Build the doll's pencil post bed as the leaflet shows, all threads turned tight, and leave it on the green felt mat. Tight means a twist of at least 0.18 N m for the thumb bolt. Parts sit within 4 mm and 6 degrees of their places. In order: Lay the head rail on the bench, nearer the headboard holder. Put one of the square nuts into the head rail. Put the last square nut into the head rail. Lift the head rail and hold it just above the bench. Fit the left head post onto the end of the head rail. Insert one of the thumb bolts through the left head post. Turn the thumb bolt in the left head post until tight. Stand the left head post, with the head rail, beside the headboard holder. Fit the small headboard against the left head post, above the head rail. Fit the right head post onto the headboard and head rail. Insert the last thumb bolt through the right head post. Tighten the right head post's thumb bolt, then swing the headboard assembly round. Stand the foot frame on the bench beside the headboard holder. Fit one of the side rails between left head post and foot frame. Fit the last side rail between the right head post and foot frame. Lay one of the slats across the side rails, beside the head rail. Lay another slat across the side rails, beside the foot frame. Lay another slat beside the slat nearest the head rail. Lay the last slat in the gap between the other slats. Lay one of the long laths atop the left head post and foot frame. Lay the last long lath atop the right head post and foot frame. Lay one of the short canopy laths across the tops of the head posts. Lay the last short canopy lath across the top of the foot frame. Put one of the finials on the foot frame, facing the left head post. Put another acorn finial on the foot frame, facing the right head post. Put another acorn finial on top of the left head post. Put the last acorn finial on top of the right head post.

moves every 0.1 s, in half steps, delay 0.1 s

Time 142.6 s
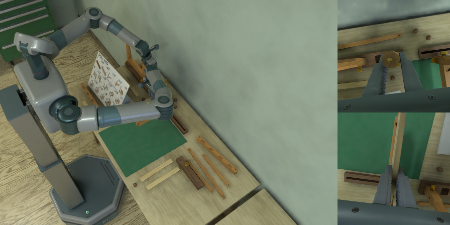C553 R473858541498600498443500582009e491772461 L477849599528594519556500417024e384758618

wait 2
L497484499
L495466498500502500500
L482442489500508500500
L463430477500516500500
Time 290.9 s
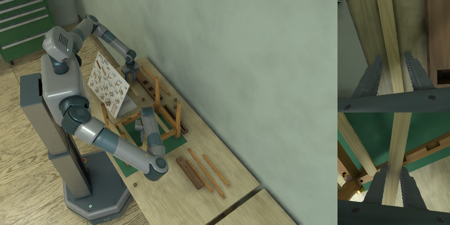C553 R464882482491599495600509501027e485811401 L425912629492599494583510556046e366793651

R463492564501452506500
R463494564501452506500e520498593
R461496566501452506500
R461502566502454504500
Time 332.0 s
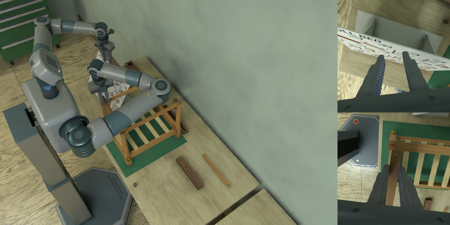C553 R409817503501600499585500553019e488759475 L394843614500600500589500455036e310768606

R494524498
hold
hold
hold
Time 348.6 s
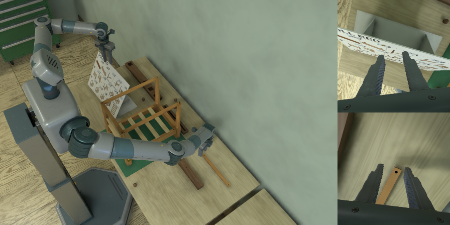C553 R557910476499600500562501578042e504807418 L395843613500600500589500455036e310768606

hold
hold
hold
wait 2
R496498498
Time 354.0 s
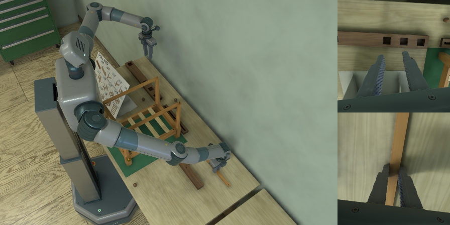C553 R578920450500600500583500556019e508813421 L463843629500600500572500430036e380768648

hold
R496482498 L505506492500500500508
R494466499 L513518485
R489438515 L533542473
R478420538 L548564460500498500500
R465412569 L561582452
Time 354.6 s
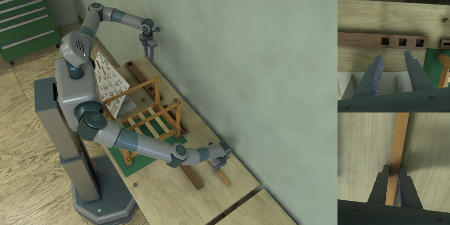C553 R578916451500600500583500556019e508811416 L465846627500600500572500430044e383769647

R455416594 L570594444500496500500
R447420609 L574600443
R445422615 L576602441
R443422615 L576602441500498498500
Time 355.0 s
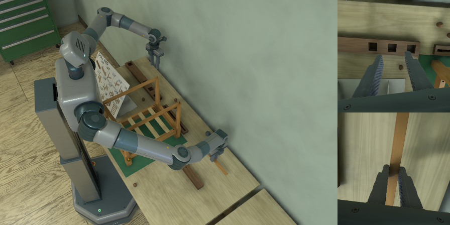C553 R572902464500600500583500556019e511804412 L476860619499600500573500432044e397776645

R441420615 L576600441e602556460
R441418611 L576600441502496498500
R440414607 L578600439
R440410603 L576602441502496498500
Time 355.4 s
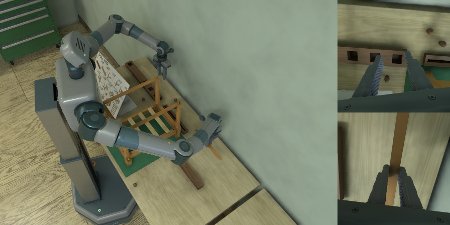C553 R563890483500600500583500556019e513799416 L489877610499600499574500432044e413785639

R438406599 L576600441
R435400592 L576600441500498498500
R433396588 L574596443500498498500
R432392580 L565586448
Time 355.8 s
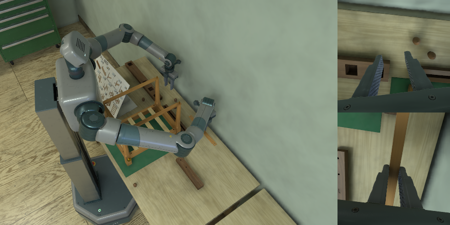C553 R553875500500600500583500556019e516793424 L502894601499600500575501434044e428796629

R430390576 L554572457500498498500
R427388569 L541552468
R425388567 L526536478
R421388565 L515520487
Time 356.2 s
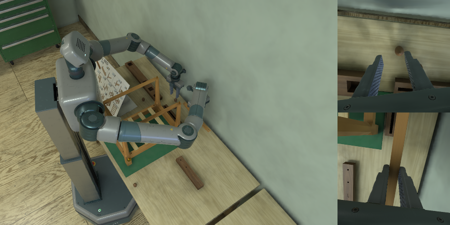C553 R542858513500600500583500556019e518785431 L512908594499600499576500435044e438804619

R416390564
R410394560
R406398557
R398404555
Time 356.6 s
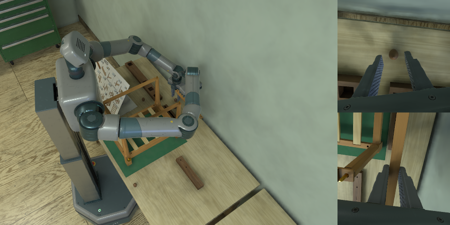C553 R529840524500600500583500556019e519776439 L514910592500600500576500435044e440806616

R393408550
R389410548
R389420544e490438559
R404450537e489448549
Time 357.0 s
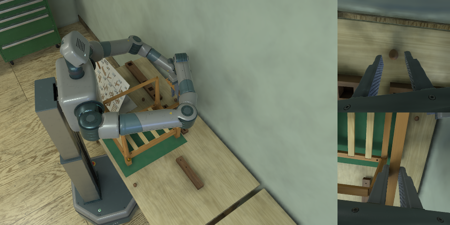C553 R513825533500600500583500556019e518769448 L514911592500600500576500435044e440806616

R423484527e492472539
R450514515e494498524
R475524506e497512510
R490520499e500512502
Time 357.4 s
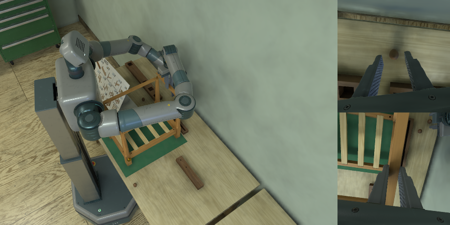C553 R499820538500600500583500556019e516762456 L514910592500600500576500435044e440806616

Re500510500
Le507498495
hold
hold
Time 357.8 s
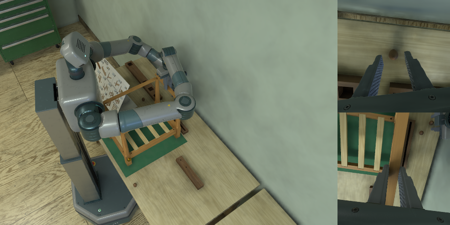C553 R498823539500600500583500556019e516763456 L514911592500600500576500435044e440806616

hold
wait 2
R500498496
R500498496
hold
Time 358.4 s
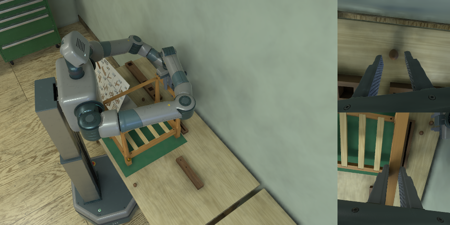C553 R498823539500600500583500556019e516763456 L514911592500600500576500435044e440806616

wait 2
R498500498
R500502496
R500504496
R500504496
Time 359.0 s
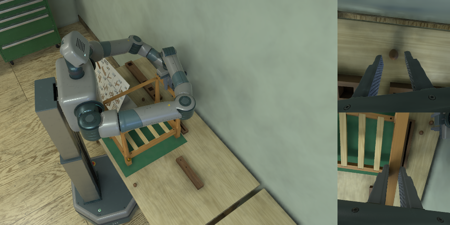C553 R498823539500600500583500556019e516763456 L514910592500600500576500435044e440806616

R498504496
R498506498
R498506498
R498506498
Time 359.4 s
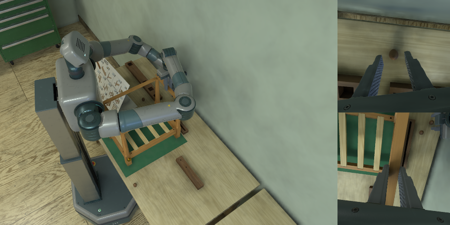C553 R499824539500600500583500556019e516764456 L514910592500600500576500435044e440806616

R498506496498500498500
R500508496
R500508496
R502508496498500498500
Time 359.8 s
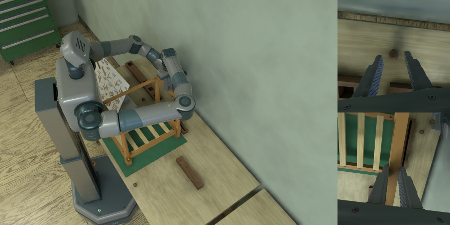C553 R499826538500600499583500556019e516765456 L514910592500600500576500435044e440806616

R502508496
R500508496
R500508496498500498500
R500508496
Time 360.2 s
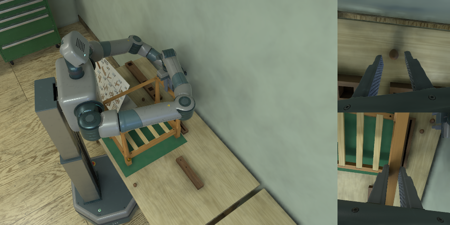C553 R499827539501600499583500556019e516765456 L514910592500600500576500435044e440806616

hold
R498502498498500500500
R498500500
R496500500
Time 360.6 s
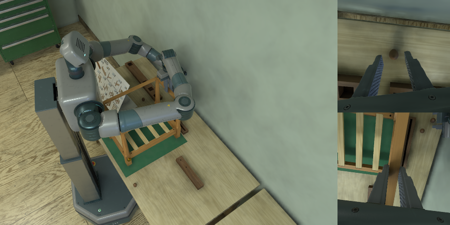C553 R499828539501600498583500557019e516766457 L514910592500600500576500435044e440806616

R496500500
R496502500502500500500
R498504498504500502500
R498506498506500503500
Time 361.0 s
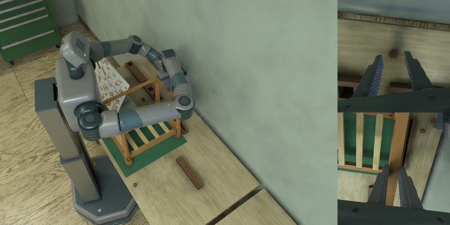C553 R499829539501600498582500557019e515766457 L514910592500600500576500435044e440806616

R498504496
R499502494
hold
hold
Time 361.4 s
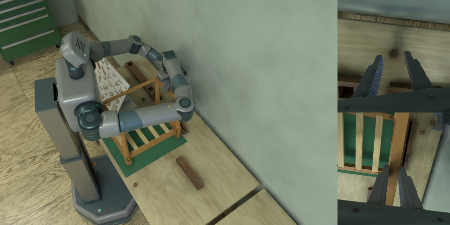C553 R499829539500600500582500557019e516767456 L514910592500600500576500435044e440806616

hold
R498500496500500500517 L498506498
R498498496 L498514498
R498490496 L498528496
R498478496 L498538498502498500500
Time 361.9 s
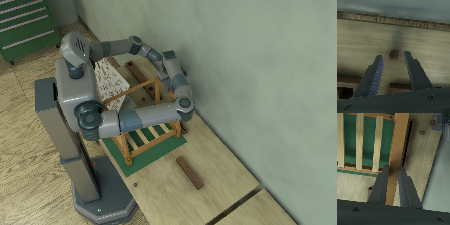C553 R499829539500600500582500557019e516767456 L514912592500600500576500435044e440806616

R498460498 L496536496
R496448498 L496528498
R496452498 L498514498
R496462498
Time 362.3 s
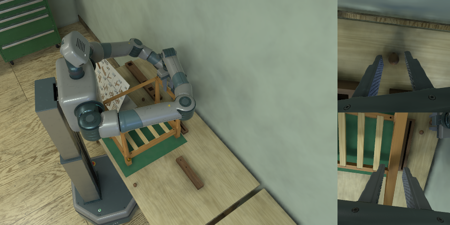C553 R499824538500600500582500557036e516764456 L514918592500600500576500435044e441809613

R498478498
hold
hold
L498496498500500500460
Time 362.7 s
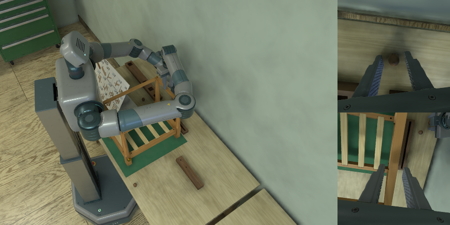C553 R499820539500600500582500557036e516762456 L514918592500600500576500435044e441810613

L498496498500500500460
L498496498500500500469
hold
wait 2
R500496482 L498484498
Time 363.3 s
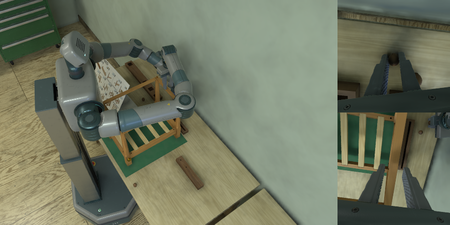C553 R499820539500600500582500557036e516761456 L514918592500600500576500435020e441810613

R499492464 L498468496
R500490434 L501436488
R501488408 L506408474
R503490382 L514388457500500500500
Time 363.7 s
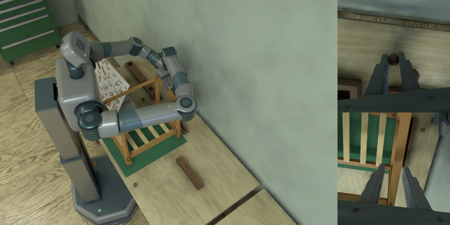C553 R499819533500600500582500557036e517761452 L514913592500600500576500435020e441808614

R503494366 L522380440
R504502358 L525378428
R502510356 L526376422
R502522356 L526378422
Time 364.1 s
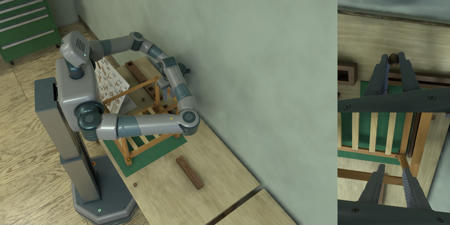C553 R500819512501600500582499557036e520762433 L518894582500600500576500435020e444799617

R499532359 L526378420
R499544363 L524380418
R499556367 L522382414
R504566374 L519386409
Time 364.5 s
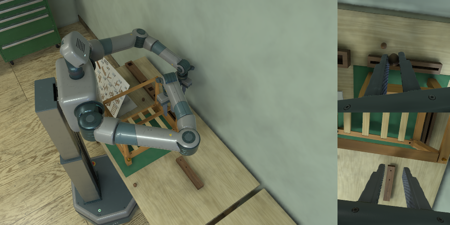C553 R500825489500600500582499557036e519766410 L522874569500600500576500435020e450791615

R510574378 L515388405
R517576381 L513392401
R525576382 L510396396
R533576385 L506400394
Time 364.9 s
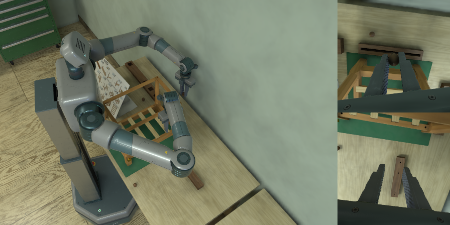C553 R502837469500600500582500557036e513773388 L525856554500600500576500435020e458783609

R539574385 L502402390
R545574388 L498404391
R551572388e435512405 L492402393
R555572391e438510418 L484398396
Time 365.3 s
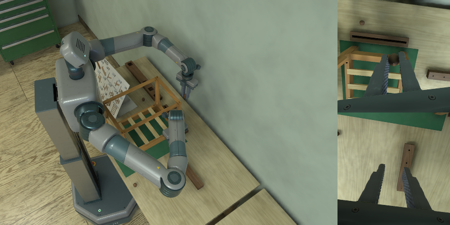C553 R509849451500600500582500557036e502779368 L526841536500600500576500435020e466775599

R556570393e443502428 L475394403
R558568397e448504439 L462392414
R556566401 L453396427
R550556414 L451428443
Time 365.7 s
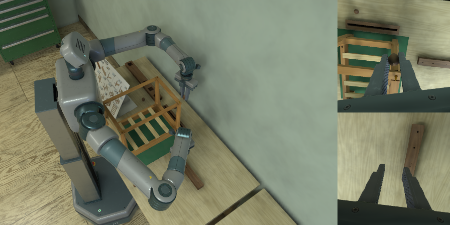C553 R519861433500600500582500557036e492779355 L522824520500600501576500435020e473766590

R541546430 L456466458
R533534447 L470500475
R526528458 L483516488
R517516473 L492518497
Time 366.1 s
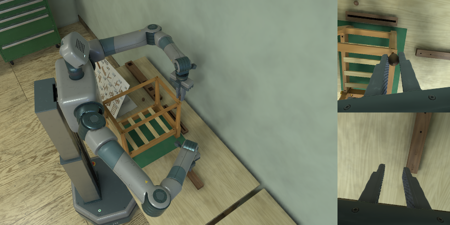C553 R526869422500600500582500557036e487780350 L516818513500600501576500435020e474762587

hold
hold
hold
hold
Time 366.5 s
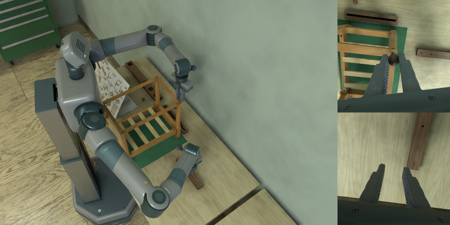C553 R528871419500600500582500557036e485781348 L516820513500600500576500435020e475763587

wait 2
R498498504
R495498506 L497498506
R495498508 L495498508
hold
L496498504
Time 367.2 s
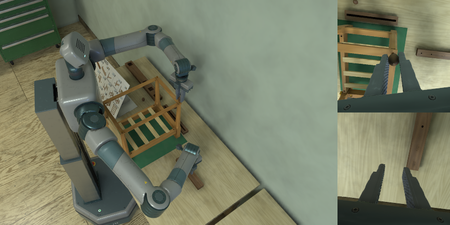C553 R528871419500600500582500557036e485781349 L516820513500600500576500435020e474763587

hold
hold
L496500502
L496502502500500498500
L496504502
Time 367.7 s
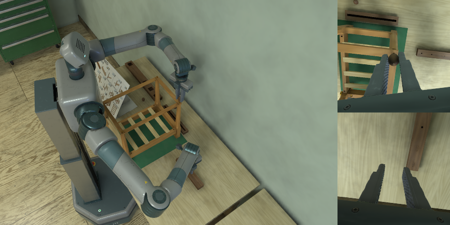C553 R528871420500600500582500557036e486781349 L516820514500600500576500435020e474763587

L496506502502500496500
L496510502
L496514502
L496516502
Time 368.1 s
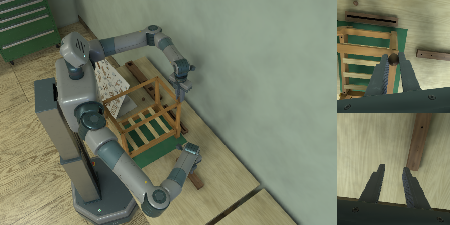C553 R528871420500600500582500557036e486781349 L516821514501600501576500435020e474764587

L496516502
L496516502
L496514502
L498510502
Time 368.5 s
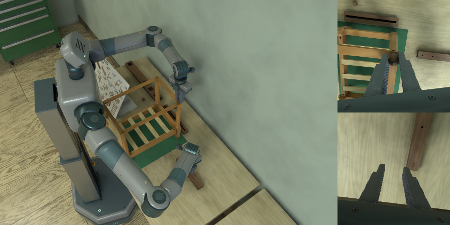C553 R528871420500600500582500557036e486781349 L515824514502600501576500435020e474765587

L498504502
hold
hold
L498500502498500500517
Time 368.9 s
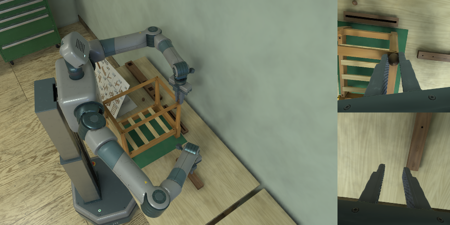C553 R528871420500600500582500557036e486781349 L515825514502600501576500435020e474766587

hold
hold
hold
L496490502
L496478502
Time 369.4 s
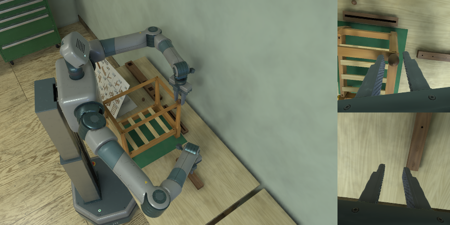C553 R528871420500600500582500557036e486781349 L516826514501600501576499435037e474766588

L497464514500500500506
L499454536
L502466568
L504494601
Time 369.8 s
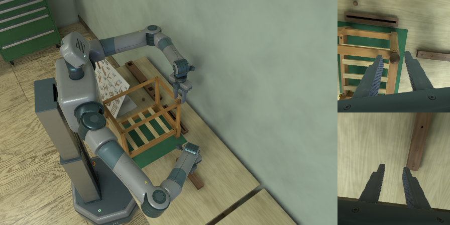C553 R528871420500600500582500557036e486781349 L516821515501600501576499435043e473764589

L506522623
L507538635
L507542639
L507540639
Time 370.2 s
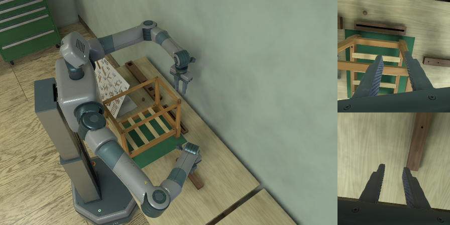C553 R528871420500600500582500557036e486781349 L517822533501600500576499435043e466765601

L509536639
L511534642
L512530644
L514524644
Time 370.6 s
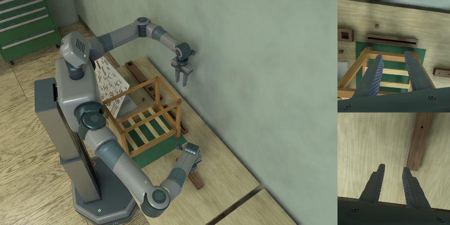C553 R528871420500600500582500557036e486781349 L519829555501600500576499435043e456769614

L514538630e456510540
L508568605
L499600574
L492624543
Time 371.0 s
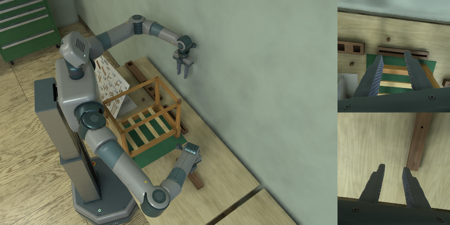C553 R528871420500600500582500557036e486781349 L521835577501600500576499435043e448771621

L486636521
L482640504
L480642496500500500500
L481642490
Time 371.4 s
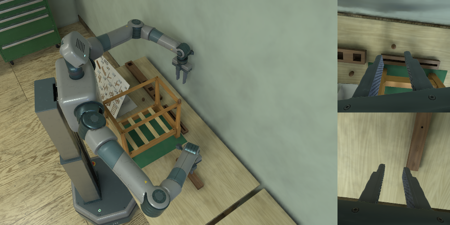C553 R528871420500600500582500557036e486781349 L520857582501600500576500435043e445781622

L479642486
L479640484
L480638482
L480636480
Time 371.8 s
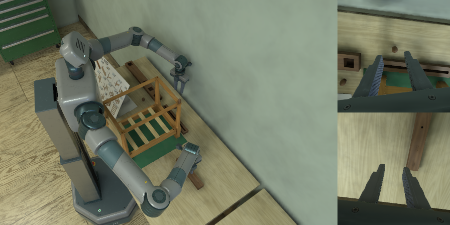C553 R528871420500600500582500557036e486781349 L517880580500600500576500435043e444793619

L482622482500500500500
L483600484
L487578487
L489564489
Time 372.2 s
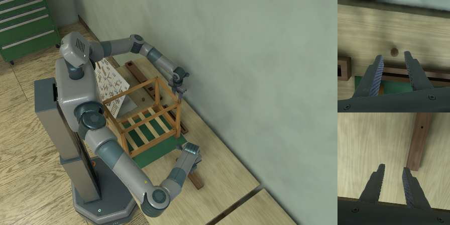C553 R528871420500600500582500557036e486781349 L515901577500600500576500435043e444804614

L491550491
hold
hold
L496502500
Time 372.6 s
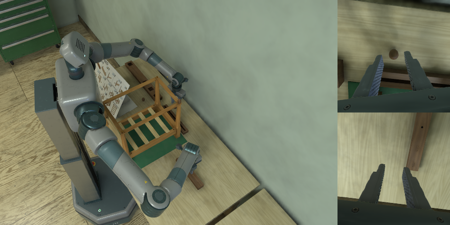C553 R528871420500600500582500557036e486781349 L513910576500600500576500435043e444809612

hold
hold
L498506502
L498516502
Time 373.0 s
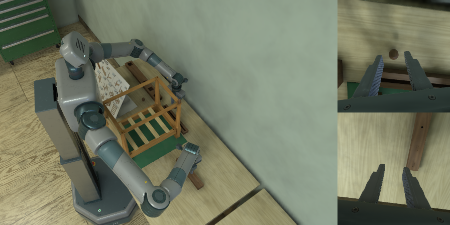C553 R528871420500600500582500557036e486781349 L513910576500600500576500435043e443809611

L498530502
L496538500
L498536500
L498528500
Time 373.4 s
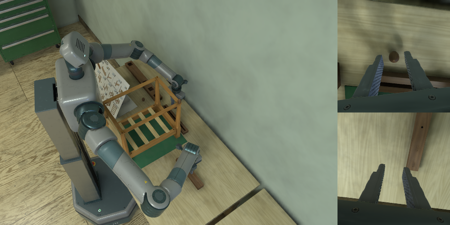C553 R528871420500600500582500557036e486781349 L513915576500600500576500435043e444811610

L498516502
hold
hold
L498498500500500500460
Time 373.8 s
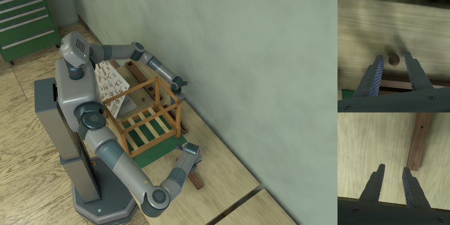C553 R528871420500600500582500557036e486781349 L513918576500600500576500435043e444813608

L498498500500500500460
L498498500500500500463
hold
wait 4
L498484500
